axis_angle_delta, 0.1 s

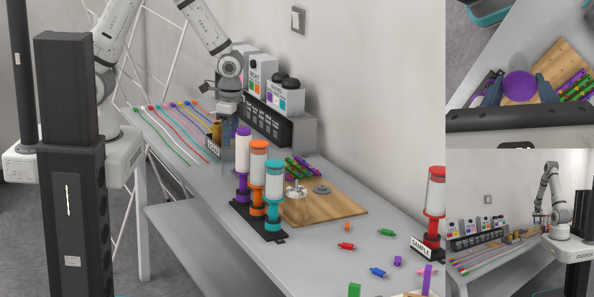R 61 -409 160, 0 0 -100, 97 -23 0, 52. Base. Camera -1940 -694 919, 92 14 -36, 15 -99 0

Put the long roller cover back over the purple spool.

position: 0.0 0.0 0.9; rotation: 0.95 0.08 0.31 0.1; gripper: 5.0
base: 0.0 0.0 0.0
